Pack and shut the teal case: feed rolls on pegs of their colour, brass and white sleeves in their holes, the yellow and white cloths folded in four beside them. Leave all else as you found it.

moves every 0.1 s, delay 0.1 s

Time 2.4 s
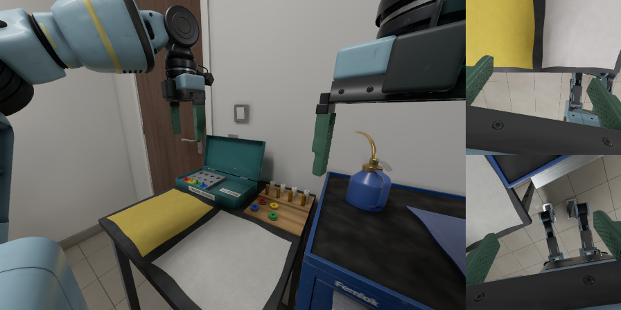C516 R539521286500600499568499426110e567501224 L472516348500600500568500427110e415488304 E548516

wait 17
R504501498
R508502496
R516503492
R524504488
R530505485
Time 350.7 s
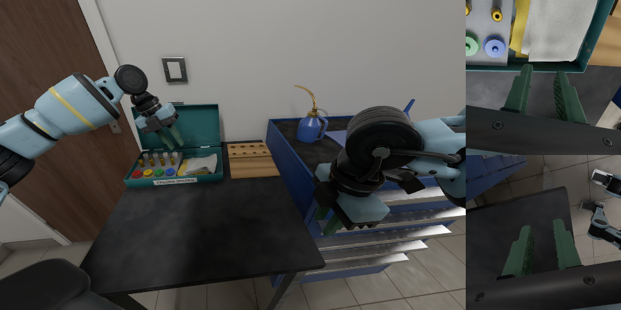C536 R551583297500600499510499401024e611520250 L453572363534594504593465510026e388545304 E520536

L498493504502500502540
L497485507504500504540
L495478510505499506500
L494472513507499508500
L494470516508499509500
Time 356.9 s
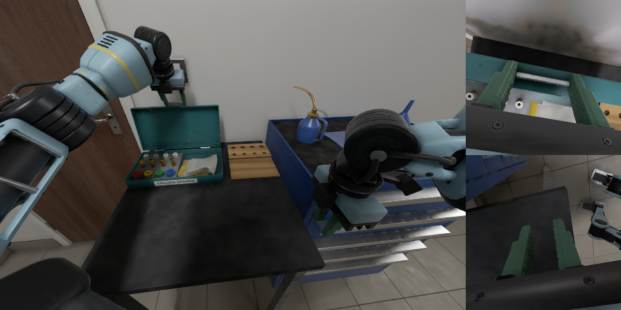C536 R551584297500600499510499401024e611521250 L443550407495589545599500511060e418530316 E520536

L501498481502500500500
L501498481502501500500
L501499481502501500500
L501500481502500500500
L501501481502500500500
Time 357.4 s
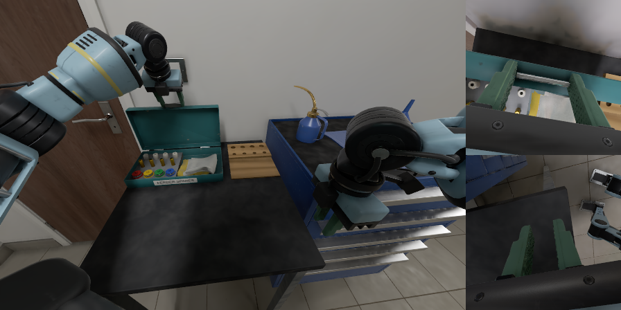C536 R551583297500600499510499401024e611520250 L445548396494586550599501510060e403531311 E520536

L501501482502500500500
L501502482502500500500
L501503482502500500500
L501503482502500500500
L500504482502500500500
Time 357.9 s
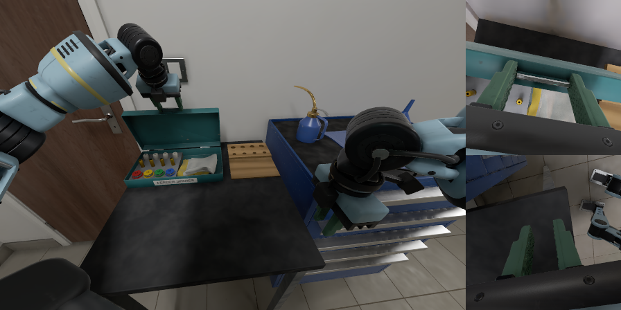C536 R551583297500600499510499401024e611520250 L446549386494584554599501511060e396534308 E520536

L500505482503500500500
L500505482503500499500
L500506483502500499500
L500506484502500500500
L500507483502500500500e490501493
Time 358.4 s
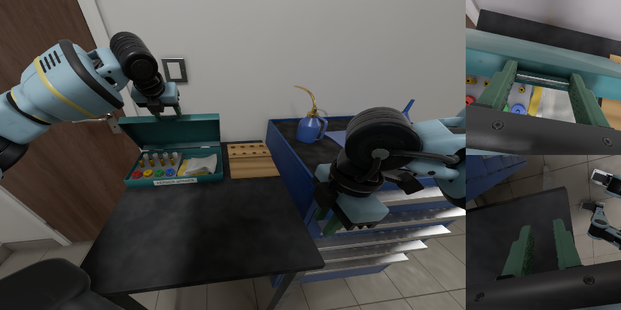C536 R551583297500600499510499401024e611520250 L446552378493581558599501510060e390536305 E520536

L500507484503500499500
L500507486503500499500
L499506488
L499504491501500499500
L499502495
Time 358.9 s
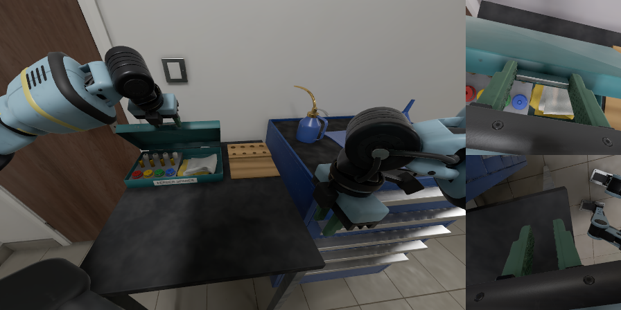C536 R551583297500600499510499401024e611520250 L447556370493578562599501510060e385538301 E520536

L498500497
L498499499
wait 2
L499499499
L499501498501500500500
L500504494502500500500
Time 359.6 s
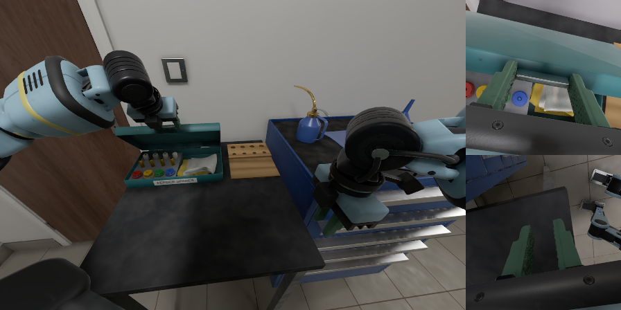C536 R551583297500600499510499401024e611520250 L448557368493578563599500511060e385538301 E520536

L500506491502500500500
L500508489502501500500
L500510488503501500500
L500511488503500500500
L500511488502500500500
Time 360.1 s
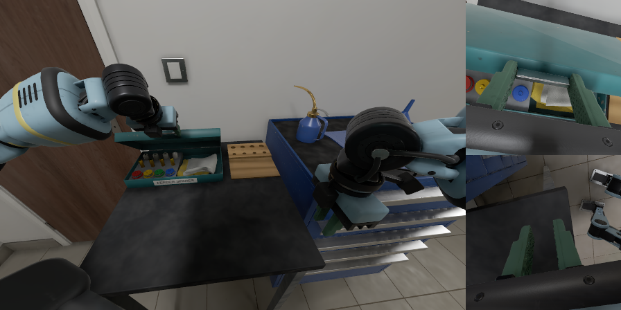C536 R551583297500600499510499401024e611520250 L448561364493575566599500510060e382540299 E520536

L500511489502500500500
L500512489503500500500
L500512489503501500500
L500513489503501500500
L500513490503500501500
